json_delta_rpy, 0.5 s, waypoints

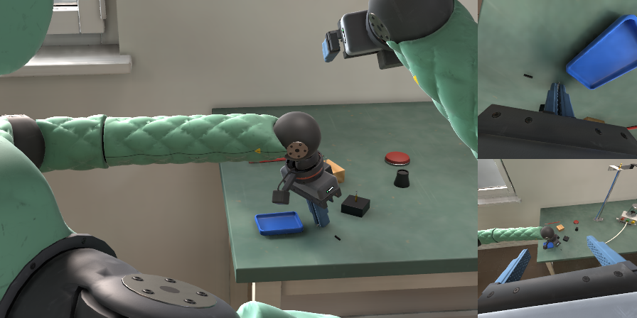R 658 -152 468, 71 51 -49, 64 -75 15, 110. L 909 40 16, 33 -11 -94, 31 95 0, 3. Camera -284 -576 798, 74 50 -44, 56 -83 0

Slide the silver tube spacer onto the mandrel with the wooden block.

{"right": {"position": {"x": -0.4, "y": 0.2, "z": -0.2}, "rotation": {"roll": -0.1, "pitch": 0.0, "yaw": 0.0}}, "left": {"position": {"x": 4.4, "y": 9.2, "z": 34.3}, "rotation": {"roll": 2.0, "pitch": 6.9, "yaw": 11.2}, "grip": 0.00}}
